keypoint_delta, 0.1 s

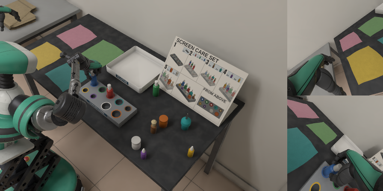R -265 1025 1044, 0 100 -1, 51 1 86, 27, tips 15 26 124, 24 67 125, 6 68 124, -10 43 56, -22 42 51. L -761 909 1347, 0 100 0, -56 0 -83, 96, tips 15 12 123, 21 -106 124, 4 -106 125, -13 -107 122, -28 -104 102. Base. Camera 1124, 1 75 66, 100 -1 0

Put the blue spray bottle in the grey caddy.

R499506500508501513493501488t501514496i499493498m500493497r500499500l500500500
